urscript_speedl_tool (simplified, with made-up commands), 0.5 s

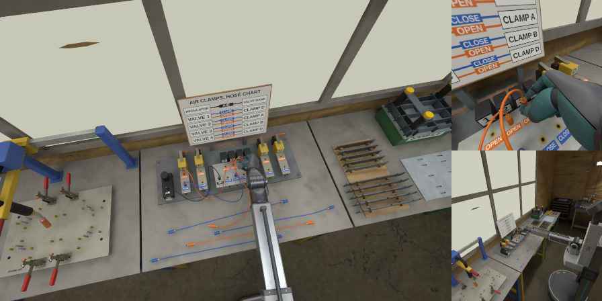R 63 1058 506, -55 74 40, 61 2 79, 0, tips 13 38 122, 16 62 122, 7 32 70, -8 28 64, -17 31 56. Base. Camera 1165, -2 88 47, 100 2 0

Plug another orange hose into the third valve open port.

speedl(in_tool([-0.032, 0.002, 0.032, 0.03, 0.03, 0.03]), a=5)
rq_move(255)
set_thumb([0.000, 0.000, 0.000])
set_index([0.000, 0.000, 0.000])
set_middle([0.000, 0.000, 0.000])
set_ring([0.000, 0.000, 0.000])
set_little([0.000, 0.000, 0.000])
set_base([0.000, 0.000, 0.000])
